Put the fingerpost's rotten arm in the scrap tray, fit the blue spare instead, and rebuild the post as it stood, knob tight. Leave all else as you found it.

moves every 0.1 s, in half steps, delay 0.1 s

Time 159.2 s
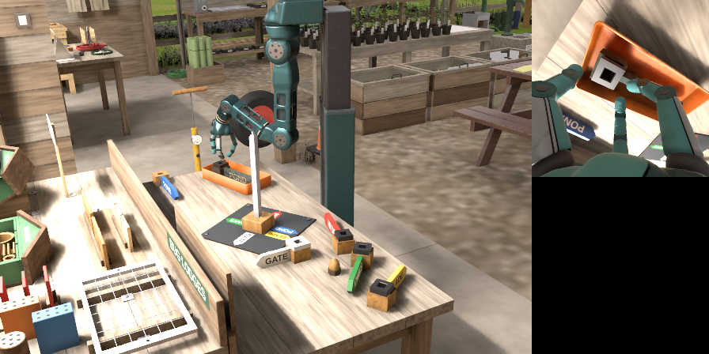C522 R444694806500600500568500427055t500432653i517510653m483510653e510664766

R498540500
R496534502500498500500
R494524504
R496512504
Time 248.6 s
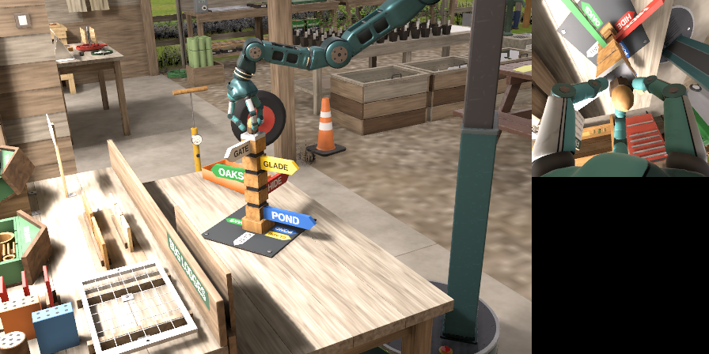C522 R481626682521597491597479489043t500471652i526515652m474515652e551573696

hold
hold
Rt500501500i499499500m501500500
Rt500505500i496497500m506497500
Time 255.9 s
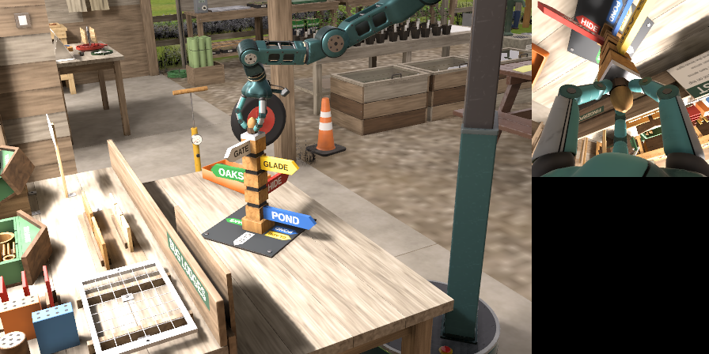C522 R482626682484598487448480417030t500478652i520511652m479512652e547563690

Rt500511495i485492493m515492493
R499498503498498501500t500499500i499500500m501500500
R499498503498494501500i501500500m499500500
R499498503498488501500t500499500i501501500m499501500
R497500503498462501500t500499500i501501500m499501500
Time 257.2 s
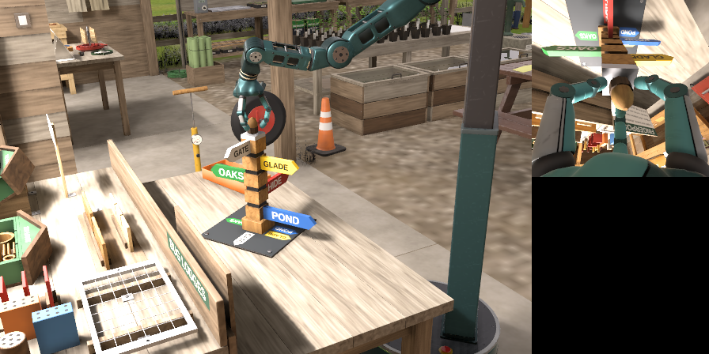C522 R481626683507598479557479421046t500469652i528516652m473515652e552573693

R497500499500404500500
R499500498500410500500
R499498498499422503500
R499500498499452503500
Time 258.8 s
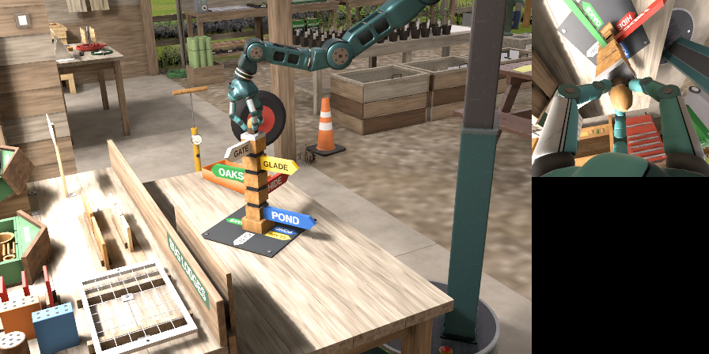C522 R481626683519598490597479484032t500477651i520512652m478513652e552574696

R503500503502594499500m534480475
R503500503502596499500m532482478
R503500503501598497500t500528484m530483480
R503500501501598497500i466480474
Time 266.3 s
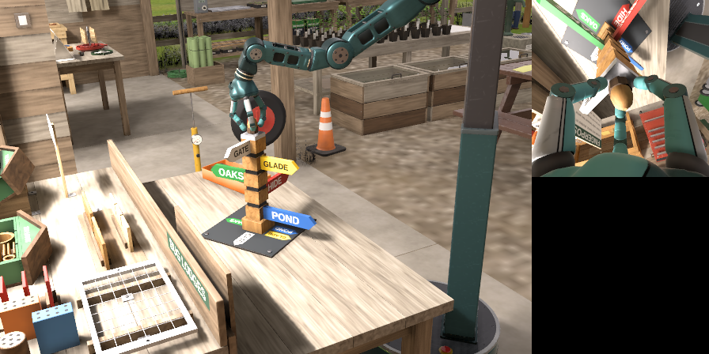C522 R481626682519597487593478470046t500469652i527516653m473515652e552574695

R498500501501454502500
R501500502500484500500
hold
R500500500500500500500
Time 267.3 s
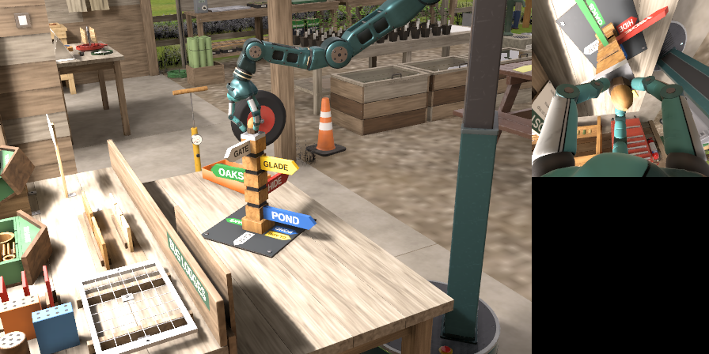C522 R481626682521598493598479497037t500474653i523514653m477513653e551573696

R500500500500504500500t500510497i489494495m512493495
R500500500500510500500t500520490i475486485m526485485
R501500502500538500500t500527485i467481478m533481477
R501500504500568500500t500524487i471483481m530483480
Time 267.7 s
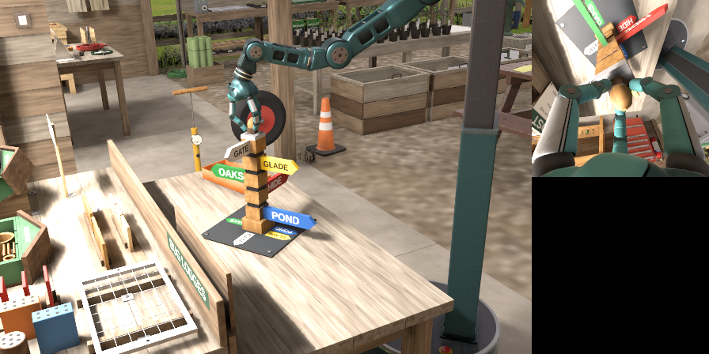C522 R481626682520598492598479493031t500477652i521512652m479512652e552574696

R501498504500586500500i472484482m528484482
R501498504502594499500t500523488
R501500504502596499500i473484483
R503498503500598500500
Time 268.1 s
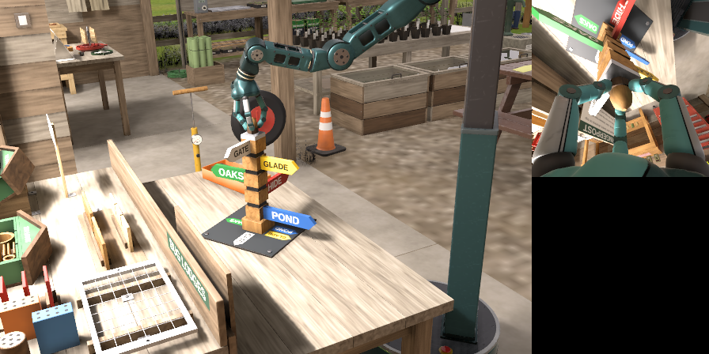C522 R482626683513598482577479440030t500477652i520512652m480512652e552574694

R503498503500598500500
R503498501501598497500
R503498501501598497500
R503498501500598500500
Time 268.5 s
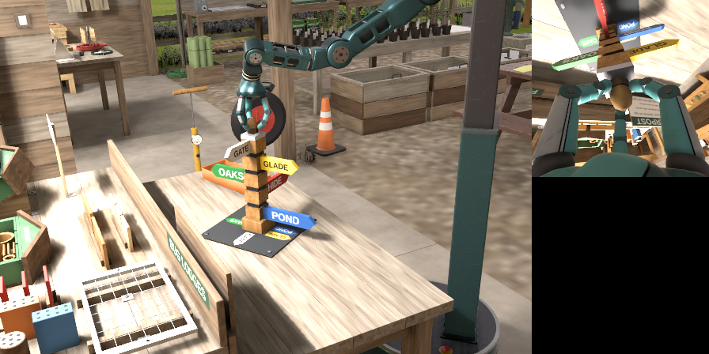C522 R482626683499597478526479406030t500477652i520512652m480512652e551571692

R503498501500592500500
R503498501499580498500
R501498502499548498500
hold
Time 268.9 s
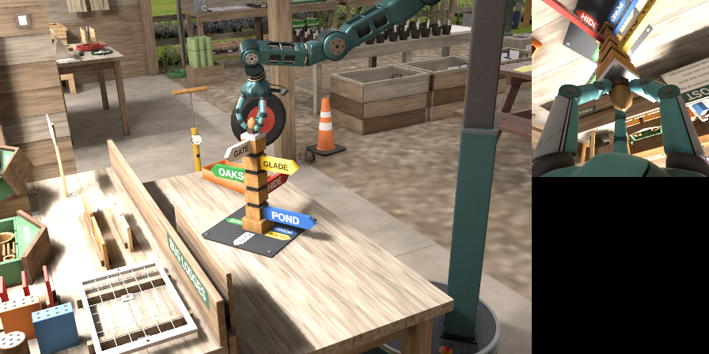C522 R482626682484598485453479414030t500477652i520512652m480511652e548565690

Ri473484483m527485483
hold
Rt500517491i479488488m521488488
Rt500506498i493496497m508496497
R501498504500498500500t500499500i501500500m499500500
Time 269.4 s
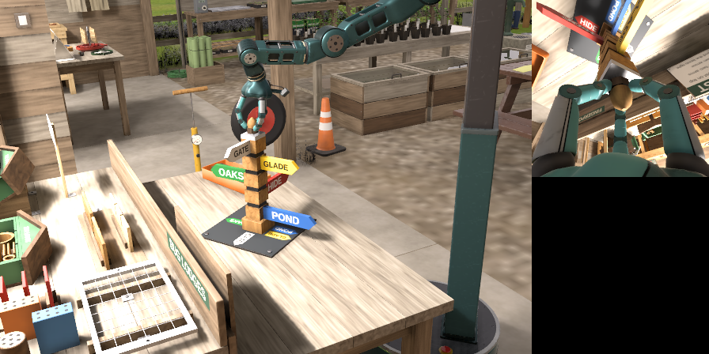C522 R482626682483598486447479418030t500477652i520512652m480512652e547563690

R501498504500494500500t500499500
R499500503498488501500t500498500i501500500m499501500
R499500503497462499500t500498500i501500500m499501500
R499500503499432498500t500495500i503502500m495503500
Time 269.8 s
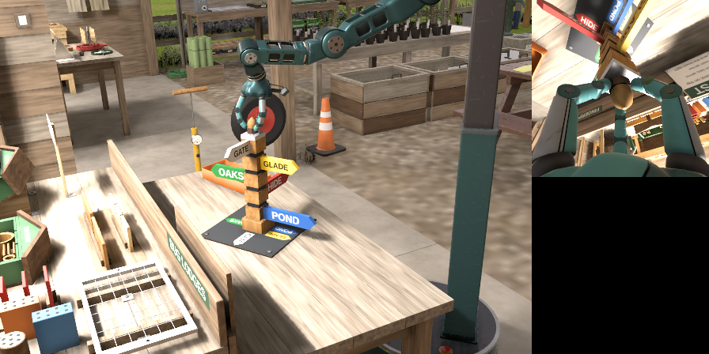C522 R482626683483598486450479416035t500475652i523513652m478512652e547564691

R496502501500414500500t500495500i504502500
R496502500500404500500t500496500
R497500499500402500500t500498500
R497500499500402500500
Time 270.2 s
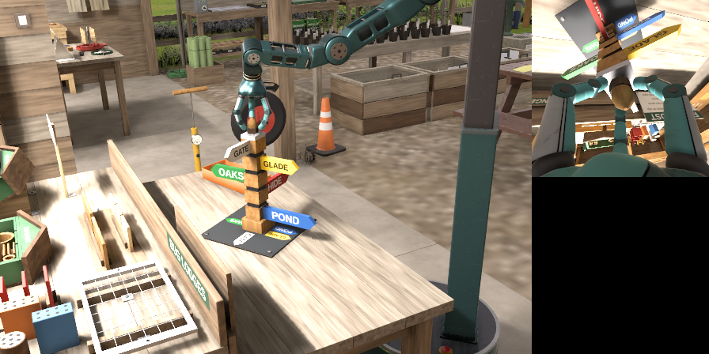C522 R481626683497598478515479403045t500470652i527516652m474515652e550570692

R498500501500402500500
R497498499498402501500
R497500499498402501500
R497500499501404502500
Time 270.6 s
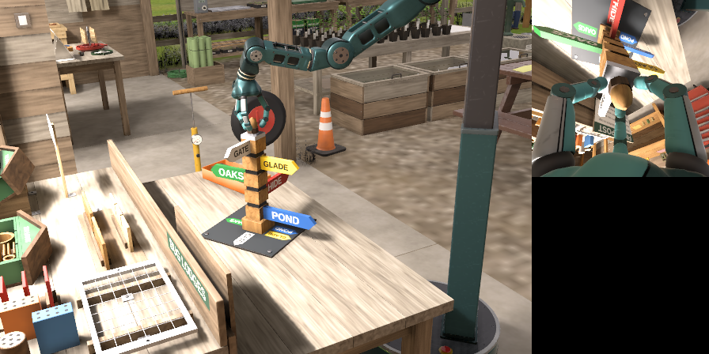C522 R481626683513597482576478439046t500469652i527516653m474515652e552573694

R497500499501410502500
R499500498500422500500
R499500498498452501500
hold
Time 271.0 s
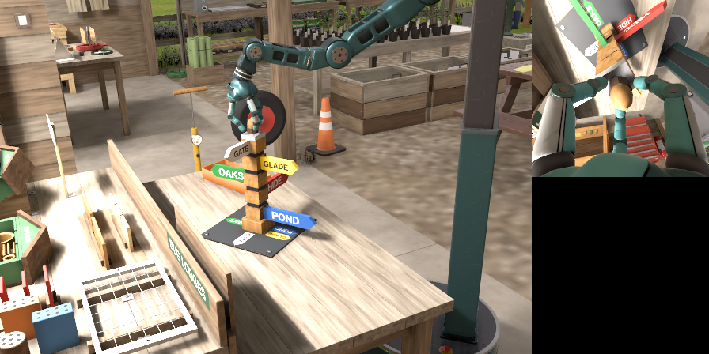C522 R481626682521598493598479495046t500469652i527516653m473515652e551573696

hold
hold
Rt500505500i496497500m503498500
hold
R500500500502502499500i496497500m503498500
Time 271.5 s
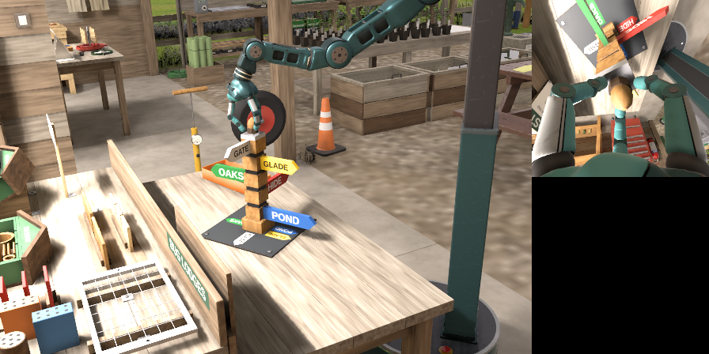C522 R481626682521598493598479498044t500470652i527515653m474515652e551573696

R501500502502504499500t500505500i495497500m503498500
R500498500500504500500m503498500
R501500502500510500500t500501500i496498500m503498500
R501500502500536500500t500501499i498499499m501500500
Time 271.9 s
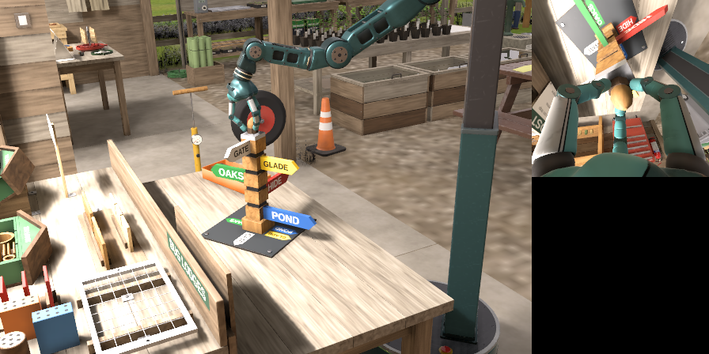C522 R481626682521598493598479496034t500475653i522513653m478513652e551573696

R503500503500566500500t500512495i485491493m514492494
R503500503500586500500t500523489i473485483m526485484
R503500501500594500500t500525487i470483480m530482480
R504500499500598500500t500520490i476486485m526485484
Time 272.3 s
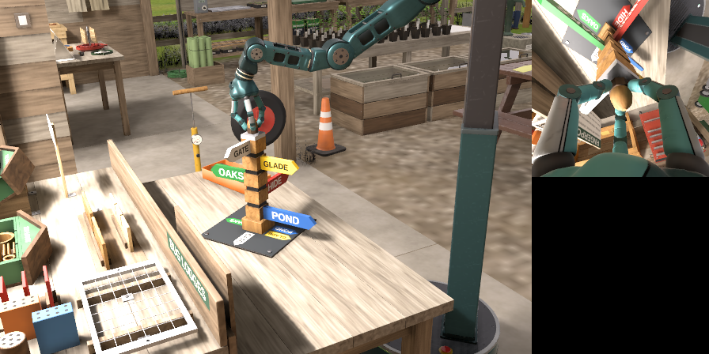C522 R481626683516598484587479455030t500478652i519511652m479512652e552574695

R502498499500598500500t500521490i474485484m528484483
R502498499500598500500t500523488i472484481m530482480
R502498499500598500500
R501498497500598500500i472484482
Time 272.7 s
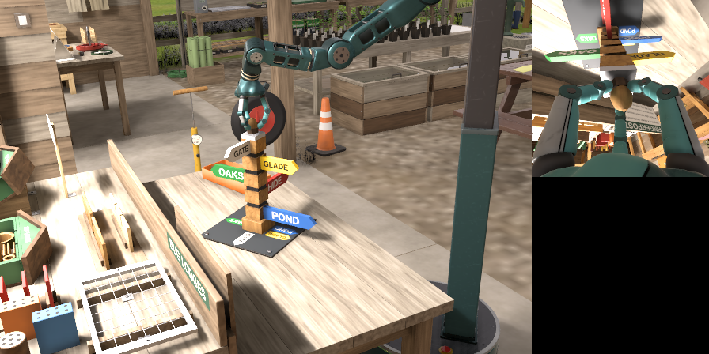C522 R482626683501598478534479408029t500478651i519511651m479512652e552573693

R501498497500596500500
R499498498500592500500
R499498498500580500500
R498498501500548500500
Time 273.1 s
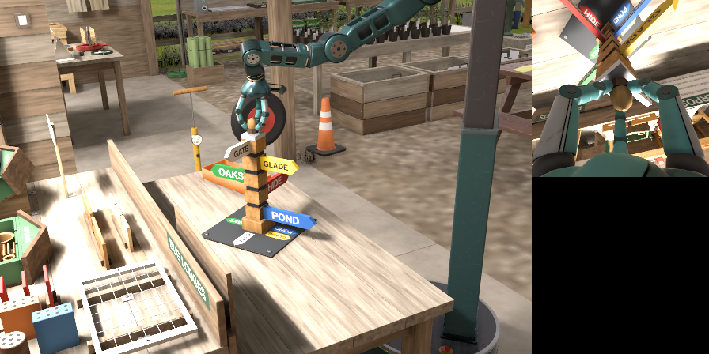C522 R482626683486598483466479408028t500478651i519511651m479512652e548567691

Rt500522489i473485483m529483481
hold
R497498503498500501500
hold
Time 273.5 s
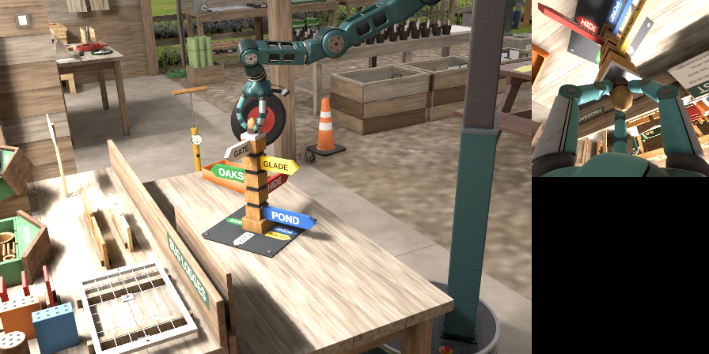C522 R483626682483598487447480418029t500478651i519511651m479512652e547564690

hold
Rt500517492i479489488m523486487
R496498501500498500500t500506498i492496497m508495497
R496498501500496500500t500499500i501500500m499500500
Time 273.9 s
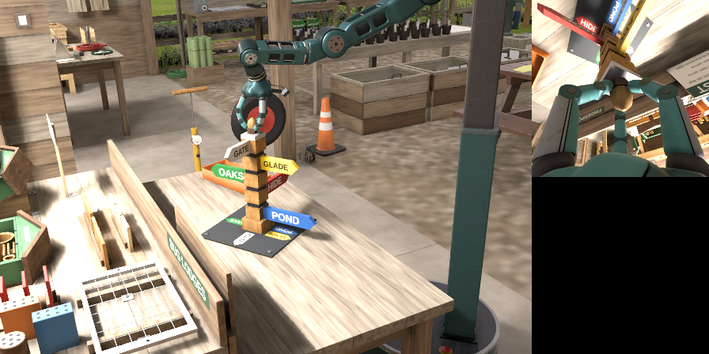C522 R482626682484598486447480418029t500478651i519511651m479512652e547564690

R497498503498488501500t500499500
R495500504498462501500t500499500i501501500m499501500
R494500502498432501500t500498499i501501499m498501499
R496500501500414500500t500495500i504502500m495503500
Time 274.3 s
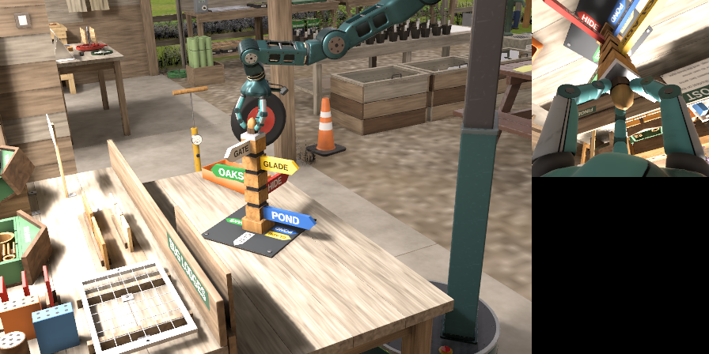C522 R482626683485598484458479412034t500476652i522513652m477513652e548565691

R496502501500406500500t500494500i505503500m496502500
R496500501500402500500i505503501
R497500499500402500500i503502500
R497500499500402500500i501501500
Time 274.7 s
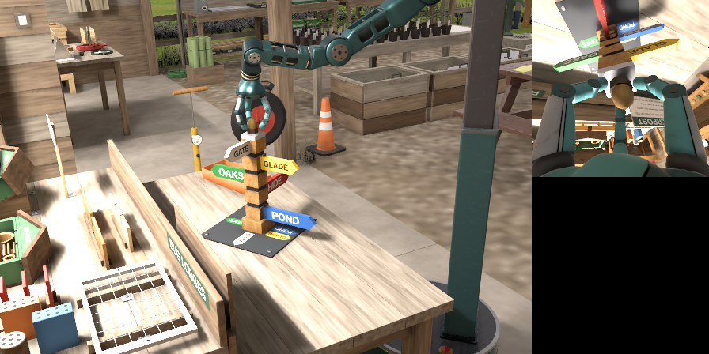C522 R481626683502598478533479408045t500470652i527516652m473515652e550571692

R497500499498402501500
R497500499498402501500
R499500498501404502500
R497500499501410502500
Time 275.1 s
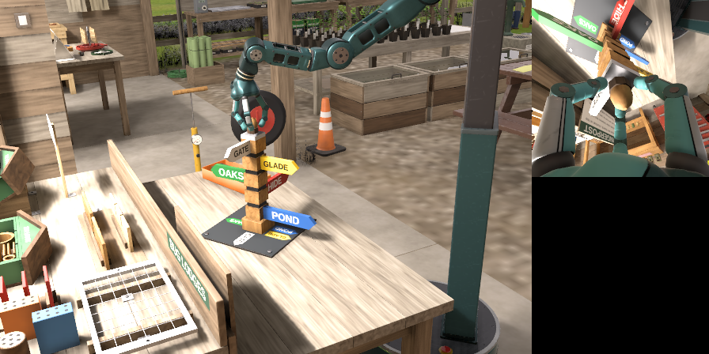C522 R481626683515597483581478446046t500469652i528516652m473515652e552574695

R499502498500422500500
R499500498498452501500
hold
R501500502500498500500
